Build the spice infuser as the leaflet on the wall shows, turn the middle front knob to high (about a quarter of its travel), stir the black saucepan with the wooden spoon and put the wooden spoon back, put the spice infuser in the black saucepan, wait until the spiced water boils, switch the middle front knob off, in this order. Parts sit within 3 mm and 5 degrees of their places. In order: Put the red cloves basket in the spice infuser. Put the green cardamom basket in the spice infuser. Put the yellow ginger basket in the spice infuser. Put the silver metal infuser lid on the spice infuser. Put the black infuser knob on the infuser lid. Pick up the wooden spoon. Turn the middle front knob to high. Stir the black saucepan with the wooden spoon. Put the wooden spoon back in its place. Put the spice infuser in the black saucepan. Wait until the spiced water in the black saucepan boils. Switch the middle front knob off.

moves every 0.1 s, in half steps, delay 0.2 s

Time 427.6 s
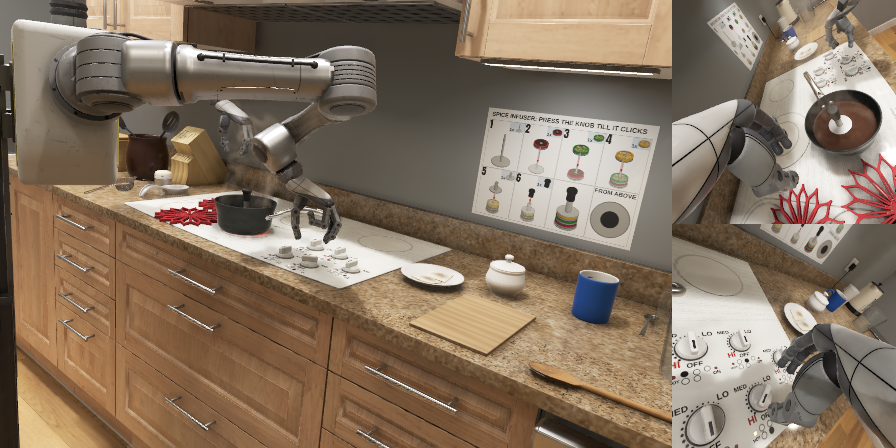C514 R491587563500600500600500501051t513517634i526584635m507584635r489543571e500498493 L424554662500600500403500525032t515473634i525425635m507425635r488425632e313491667

hold
hold
hold
hold
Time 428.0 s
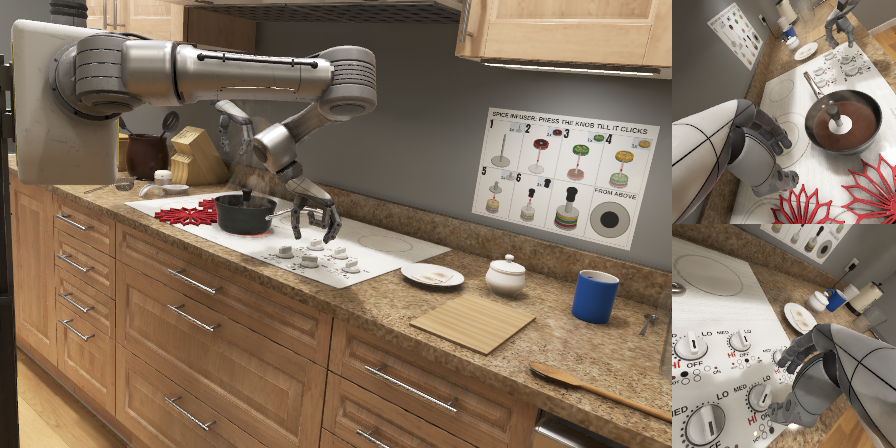C514 R491587563500600500600500501051t513517634i526584635m507584635r489543571e500498493 L424554662500600500403500525032t515473634i525425635m507425635r488425632e313491667

hold
hold
hold
hold
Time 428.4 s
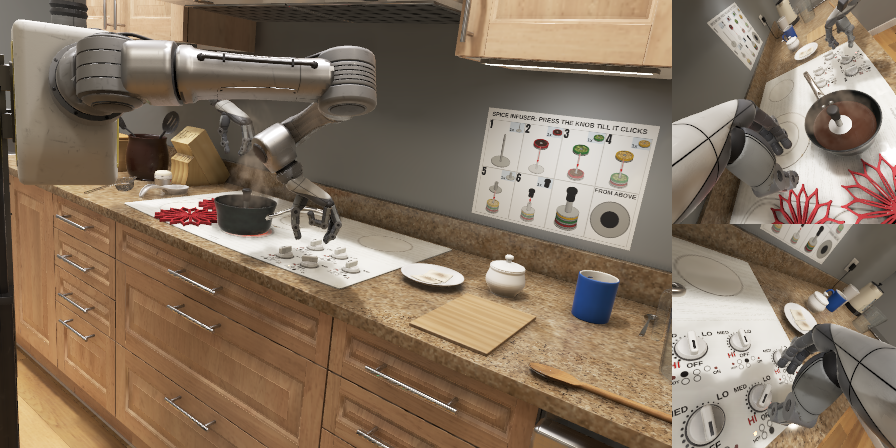C514 R491587563500600500600500501051t513517634i526584635m507584635r489543571e500498493 L424554662500600500403500525032t515473634i525425635m507425635r488425632e313491667

hold
hold
hold
hold
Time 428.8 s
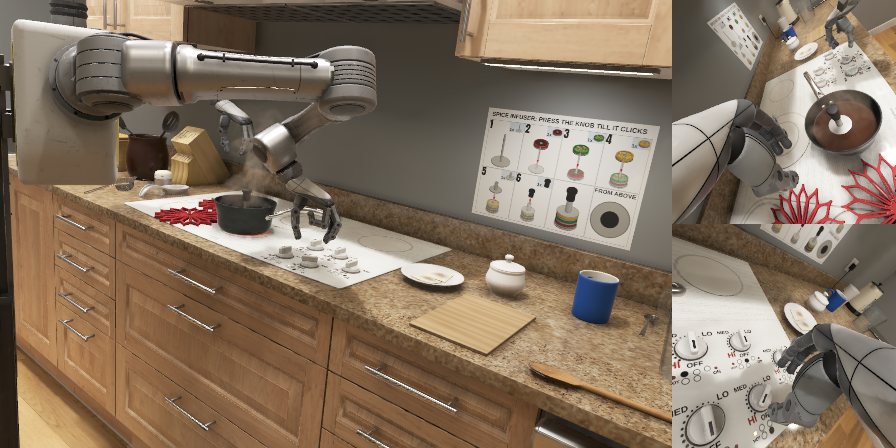C514 R491587563500600500600500501051t513517634i526584635m507584635r489543571e500498493 L424554662500600500403500525032t515473634i525425635m507425635r488425632e313491667

hold
hold
hold
hold
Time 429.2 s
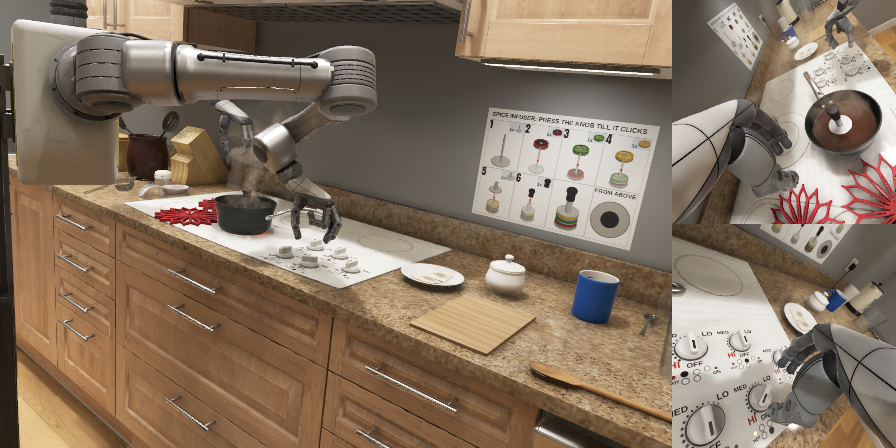C514 R491587563500600500600500501051t513517634i526584635m507584635r489543571e500498493 L424554662500600500403500525032t515473634i525425635m507425635r488425632e313491667

hold
hold
hold
hold
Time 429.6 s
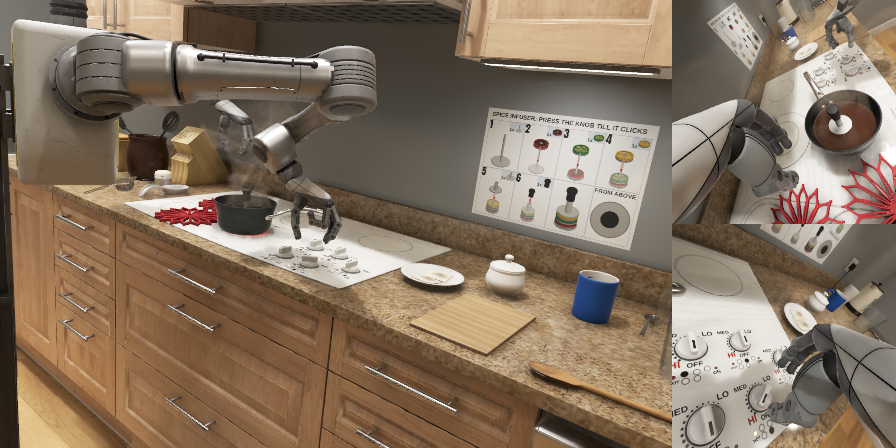C514 R491587563500600500600500501051t513517634i526584635m507584635r489543571e500498493 L424554662500600500403500525032t515473634i525425635m507425635r488425632e313491667

hold
hold
hold
hold
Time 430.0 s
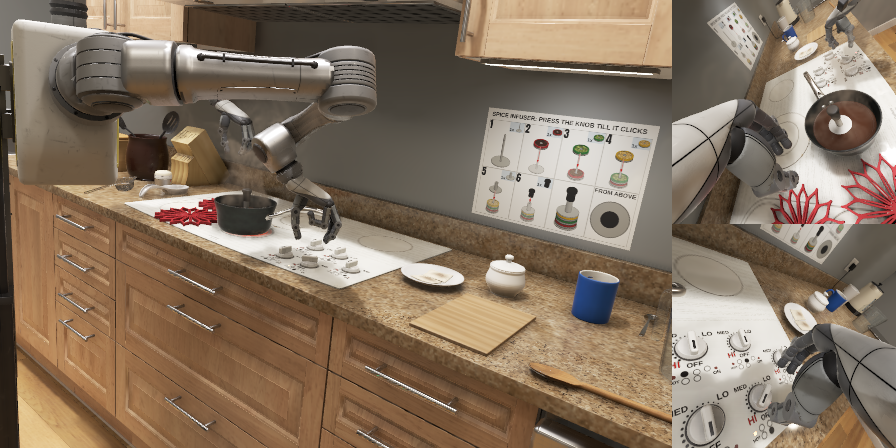C514 R491587563500600500600500501051t513517634i526584635m507584635r489543571e500498493 L424554662500600500403500525032t515473634i525425635m507425635r488425632e313491667

hold
hold
hold
hold
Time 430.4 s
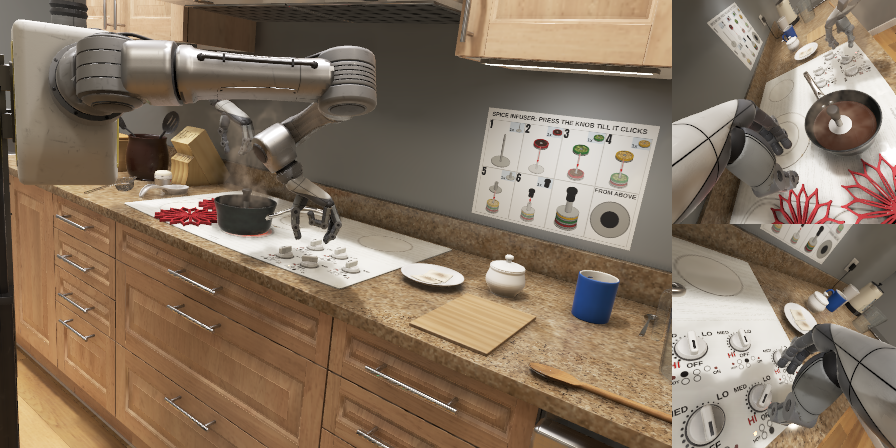C514 R491587563500600500600500501051t513517634i526584635m507584635r489543571e500498493 L424554662500600500403500525032t515473634i525425635m507425635r488425632e313491667

hold
hold
hold
hold
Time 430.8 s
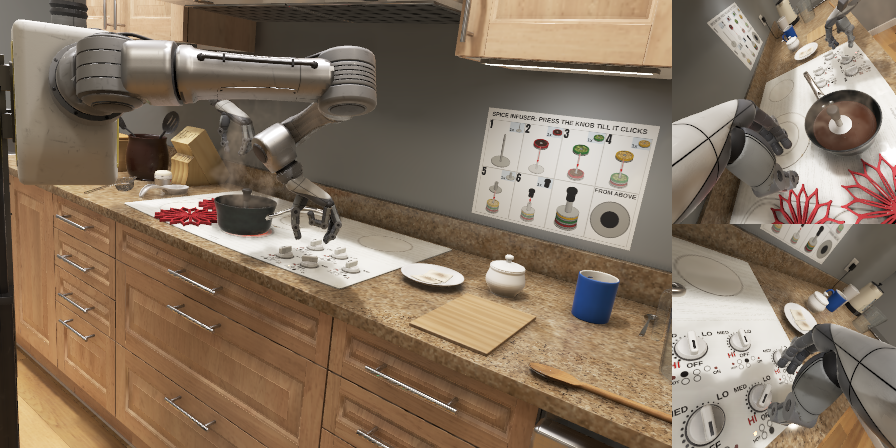C514 R491587563500600500600500501051t513517634i526584635m507584635r489543571e500498493 L424554662500600500403500525032t515473634i525425635m507425635r488425632e313491667

hold
hold
hold
hold
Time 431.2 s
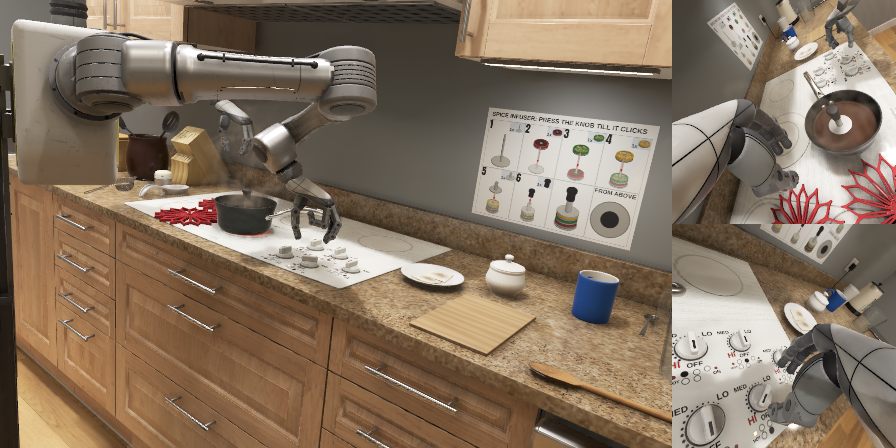C514 R491587563500600500600500501051t513517634i526584635m507584635r489543571e500498493 L424554662500600500403500525032t515473634i525425635m507425635r488425632e313491667

hold
hold
hold
hold
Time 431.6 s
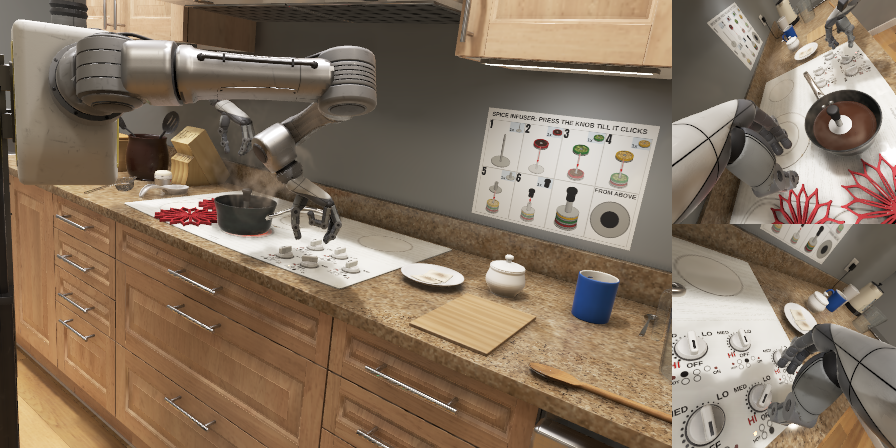C514 R491587563500600500600500501051t513517634i526584635m507584635r489543571e500498493 L424554662500600500403500525032t515473634i525425635m507425635r488425632e313491667

hold
hold
hold
hold
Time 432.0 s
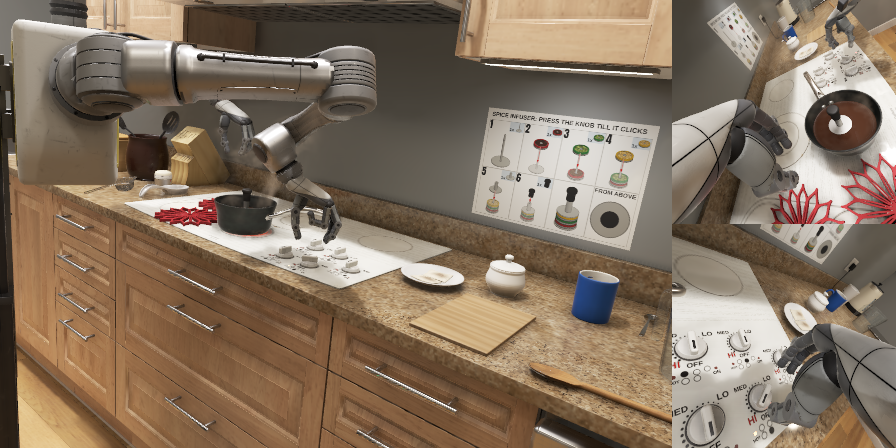C514 R491587563500600500600500501051t513517634i526584635m507584635r489543571e500498493 L424554662500600500403500525032t515473634i525425635m507425635r488425632e313491667

hold
hold
hold
hold
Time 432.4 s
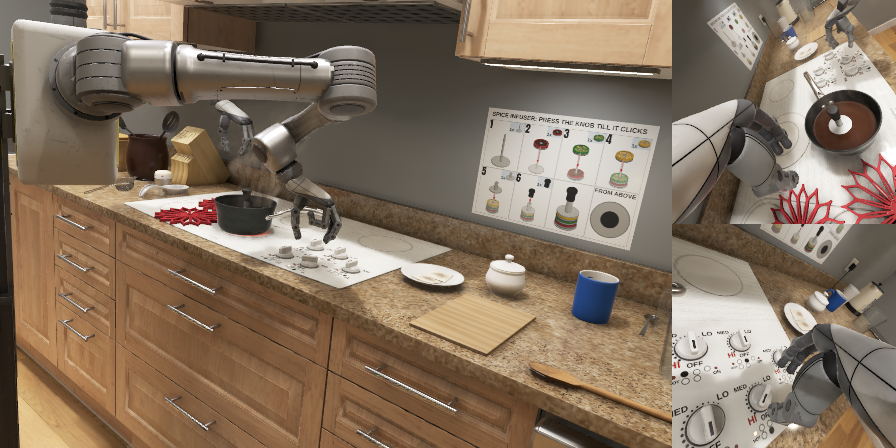C514 R491587563500600500600500501051t513517634i526584635m507584635r489543571e500498493 L424554662500600500403500525032t515473634i525425635m507425635r488425632e313491667

hold
hold
hold
hold
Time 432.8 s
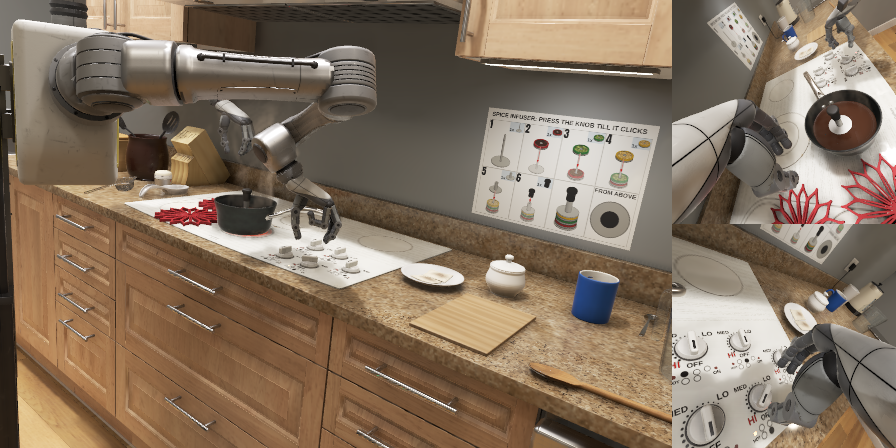C514 R491587563500600500600500501051t513517634i526584635m507584635r489543571e500498493 L424554662500600500403500525032t515473634i525425635m507425635r488425632e313491667

hold
hold
hold
hold
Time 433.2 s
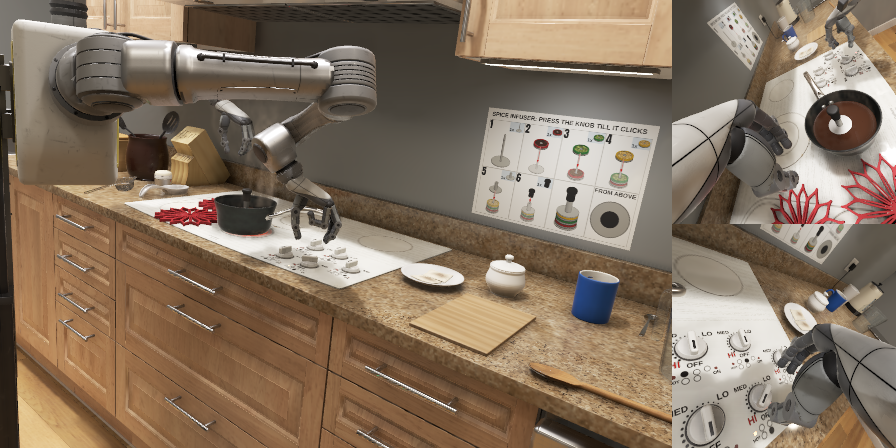C514 R491587563500600500600500501051t513517634i526584635m507584635r489543571e500498493 L424554662500600500403500525032t515473634i525425635m507425635r488425632e313491667

hold
hold
hold
hold
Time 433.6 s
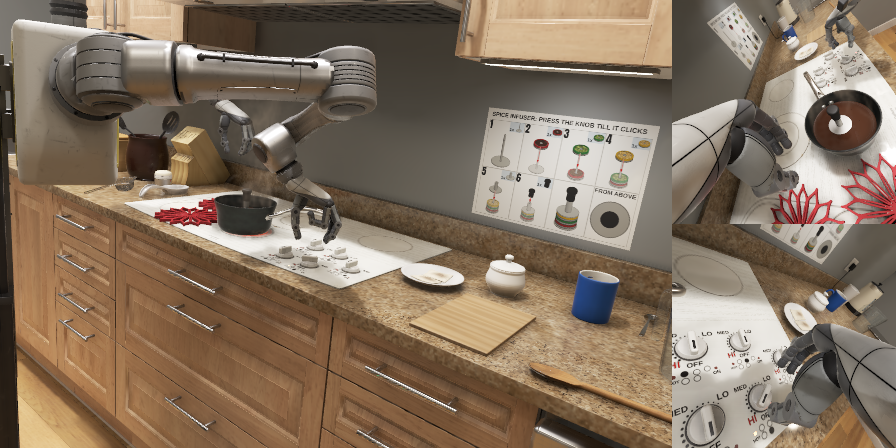C514 R491587563500600500600500501051t513517634i526584635m507584635r489543571e500498493 L424554662500600500403500525032t515473634i525425635m507425635r488425632e313491667

hold
hold
hold
hold
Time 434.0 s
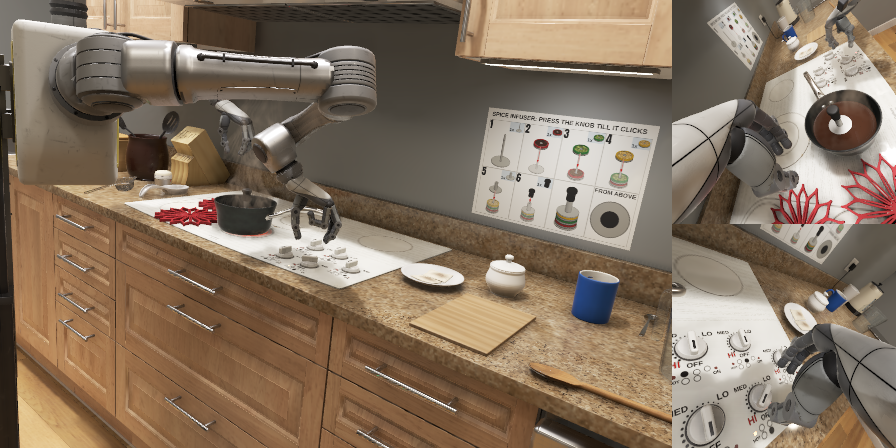C514 R491587563500600500600500501051t513517634i526584635m507584635r489543571e500498493 L424554662500600500403500525032t515473634i525425635m507425635r488425632e313491667

hold
hold
hold
hold
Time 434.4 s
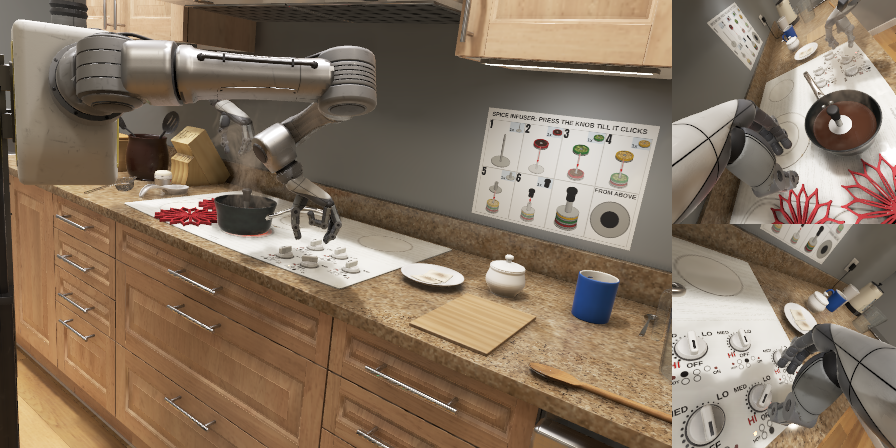C514 R491587563500600500600500501051t513517634i526584635m507584635r489543571e500498493 L424554662500600500403500525032t515473634i525425635m507425635r488425632e313491667

hold
hold
hold
hold
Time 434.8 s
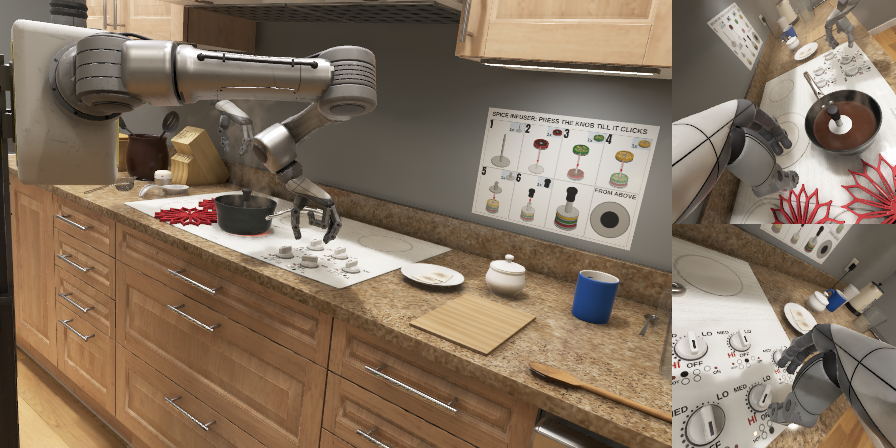C514 R491587563500600500600500501051t513517634i526584635m507584635r489543571e500498493 L424554662500600500403500525032t515473634i525425635m507425635r488425632e313491667

hold
hold
hold
hold
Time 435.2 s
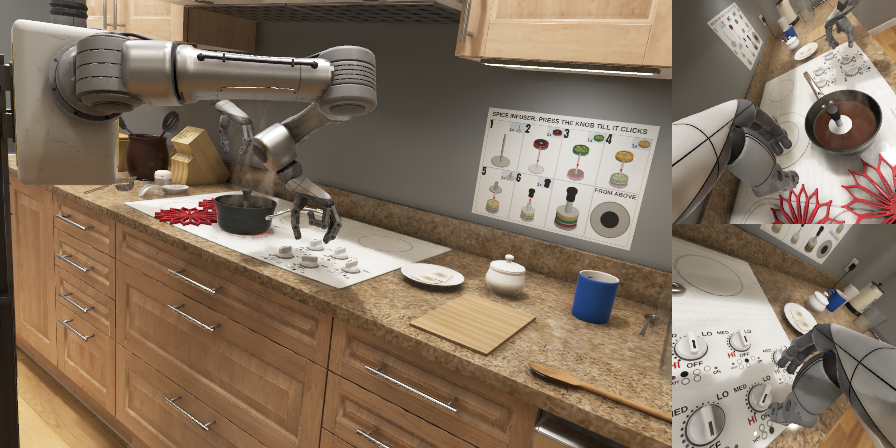C514 R491587563500600500600500501051t513517634i526584635m507584635r489543571e500498493 L424554662500600500403500525032t515473634i525425635m507425635r488425632e313491667

hold
hold
hold
hold
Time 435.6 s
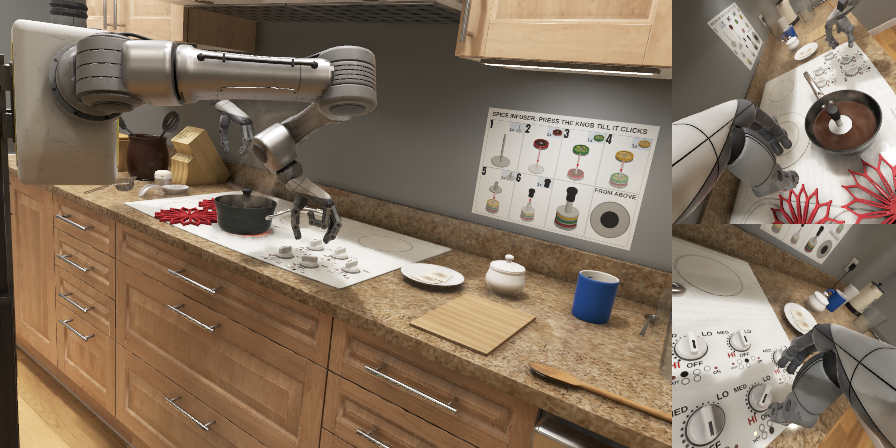C514 R491587563500600500600500501051t513517634i526584635m507584635r489543571e500498493 L424554662500600500403500525032t515473634i525425635m507425635r488425632e313491667

hold
hold
hold
hold
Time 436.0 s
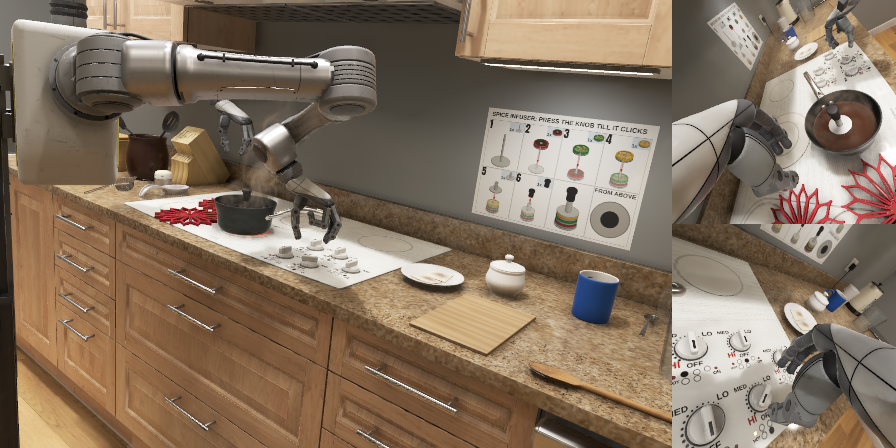C514 R491587563500600500600500501051t513517634i526584635m507584635r489543571e500498493 L424554662500600500403500525032t515473634i525425635m507425635r488425632e313491667

hold
hold
hold
hold
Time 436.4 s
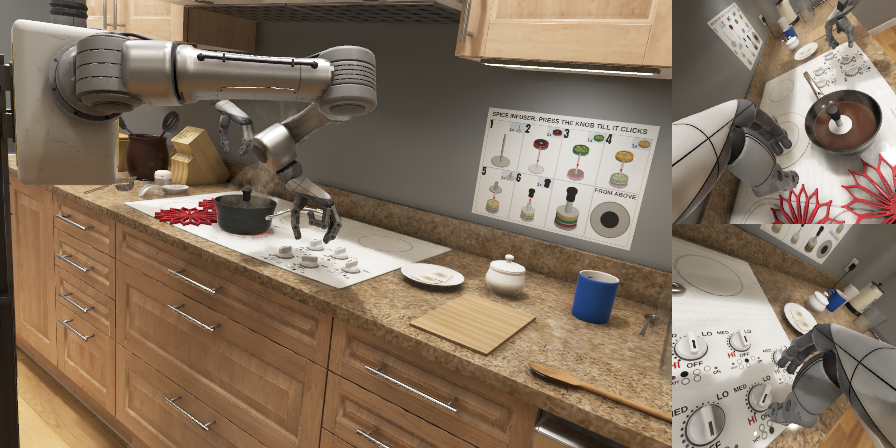C514 R491587563500600500600500501051t513517634i526584635m507584635r489543571e500498493 L424554662500600500403500525032t515473634i525425635m507425635r488425632e313491667

hold
hold
hold
hold
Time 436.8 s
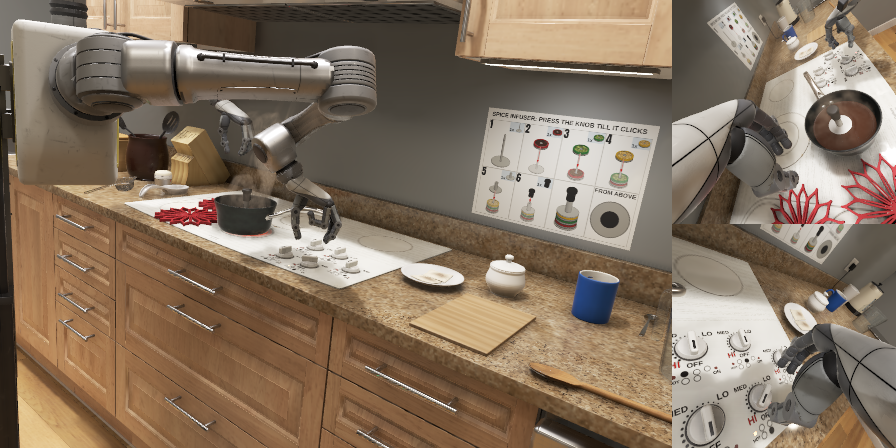C514 R491587563500600500600500501051t513517634i526584635m507584635r489543571e500498493 L424554662500600500403500525032t515473634i525425635m507425635r488425632e313491667

hold
hold
hold
hold
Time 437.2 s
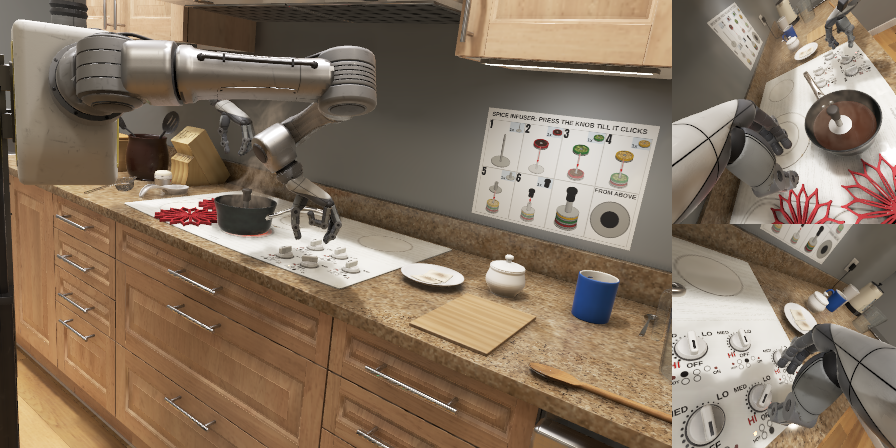C514 R491587563500600500600500501051t513517634i526584635m507584635r489543571e500498493 L424554662500600500403500525032t515473634i525425635m507425635r488425632e313491667

hold
hold
hold
hold
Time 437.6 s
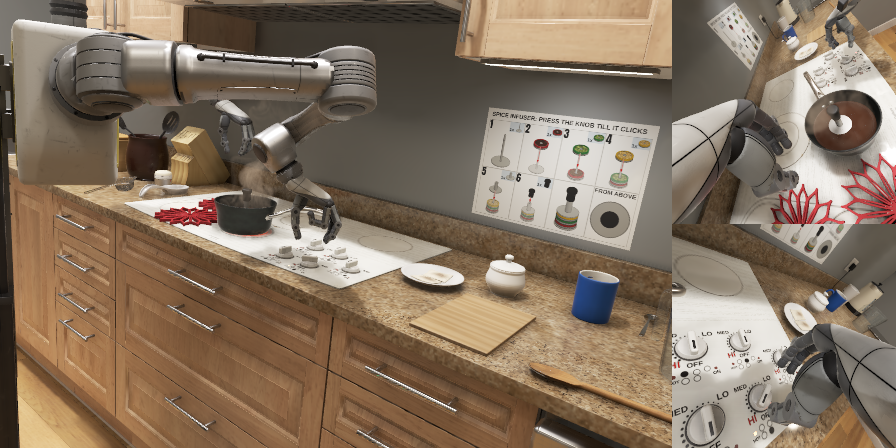C514 R491587563500600500600500501051t513517634i526584635m507584635r489543571e500498493 L424554662500600500403500525032t515473634i525425635m507425635r488425632e313491667

hold
hold
hold
hold
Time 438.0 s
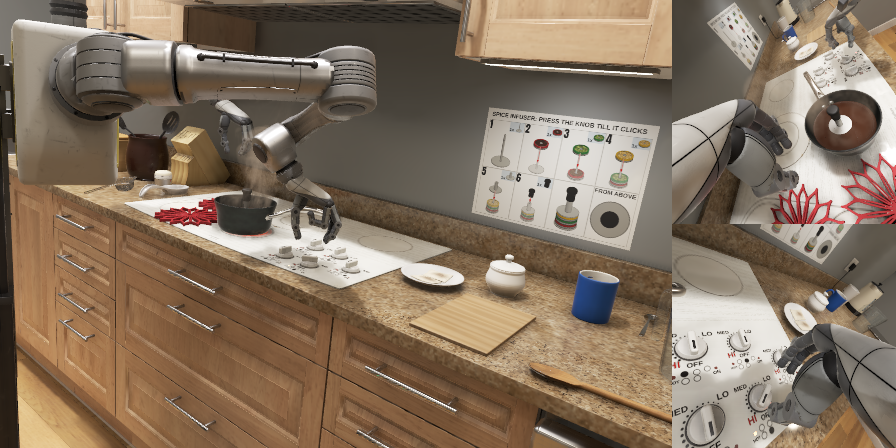C514 R491587563500600500600500501051t513517634i526584635m507584635r489543571e500498493 L424554662500600500403500525032t515473634i525425635m507425635r488425632e313491667

hold
hold
hold
hold
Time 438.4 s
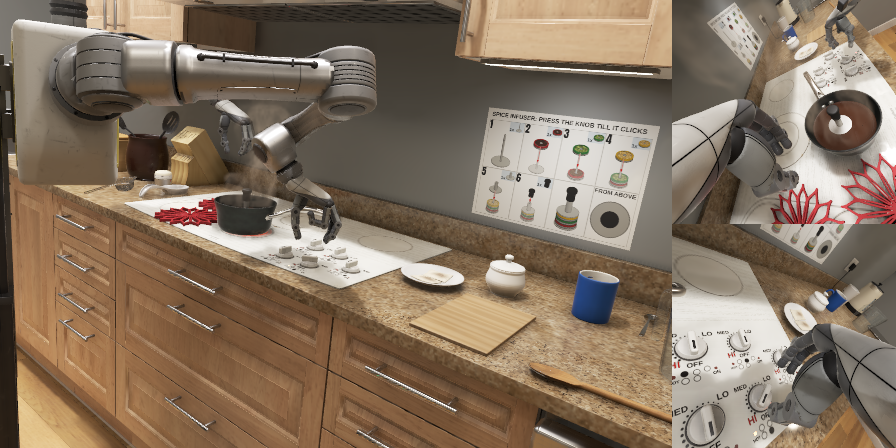C514 R491587563500600500600500501051t513517634i526584635m507584635r489543571e500498493 L424554662500600500403500525032t515473634i525425635m507425635r488425632e313491667

hold
hold
hold
hold
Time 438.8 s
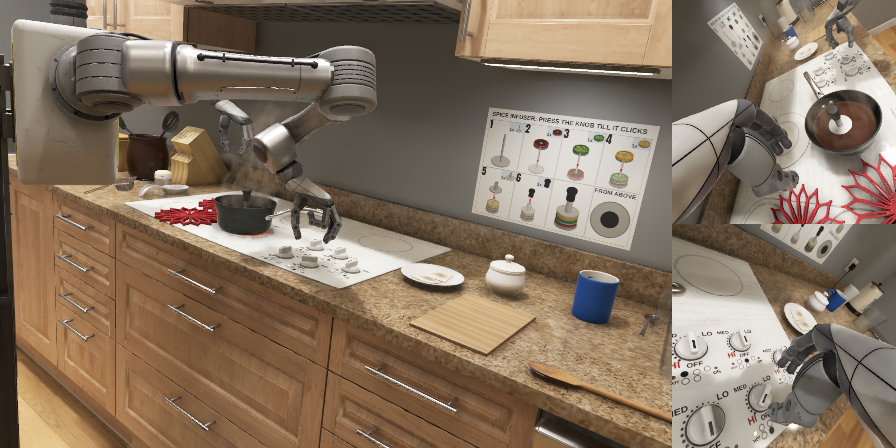C514 R491587563500600500600500501051t513517634i526584635m507584635r489543571e500498493 L424554662500600500403500525032t515473634i525425635m507425635r488425632e313491667

hold
hold
hold
hold
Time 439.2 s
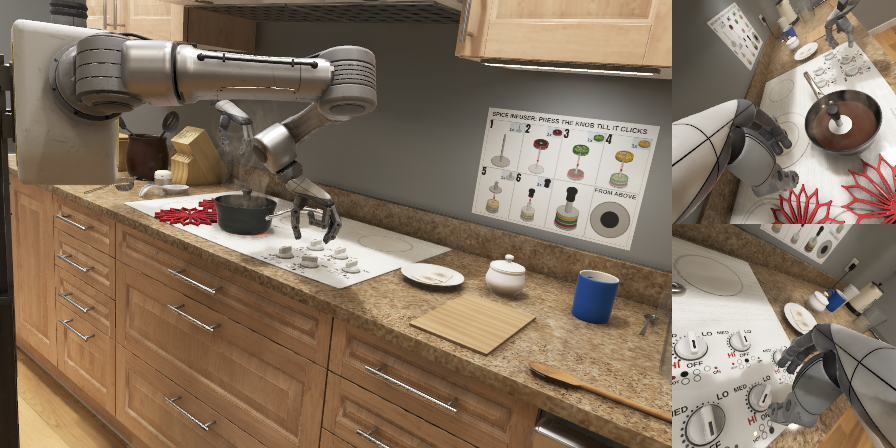C514 R491587563500600500600500501051t513517634i526584635m507584635r489543571e500498493 L424554662500600500403500525032t515473634i525425635m507425635r488425632e313491667

hold
hold
hold
hold
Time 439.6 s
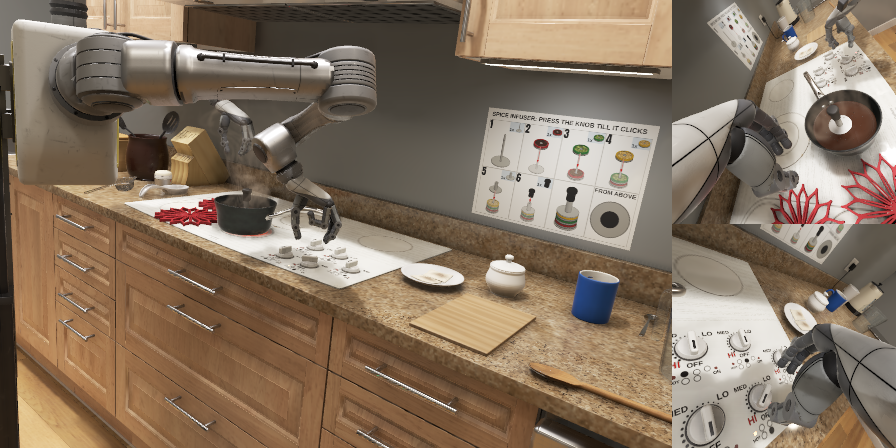C514 R491587563500600500600500501051t513517634i526584635m507584635r489543571e500498493 L424554662500600500403500525032t515473634i525425635m507425635r488425632e313491667

hold
hold
hold
hold
